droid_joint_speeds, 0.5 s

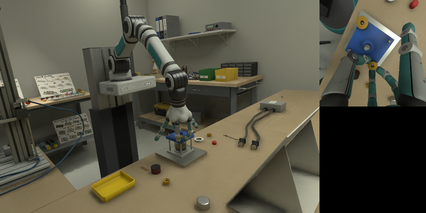R joints 17 54 77 7 57 5, 643 -154 115, -11 13 -98, 89 -43 -16, 25, tips 0 -21 145, 100 -32 140, 4 21 145, -13 14 144, -97 -31 142. Torso joints 741. Camera 1166 -801 465, -68 70 -25, 73 68 -8

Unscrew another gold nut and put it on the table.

[0.00, -0.01, 0.01, 0.00, -0.01, 1.95, 0.85, 0.000, 0.000, 0.000, 0.000, 0.000, 0.000, 0.000, 0.000, 0.000, 0.001, -0.006, 0.000, 0.000, 0.000, 0.000, 0.000]
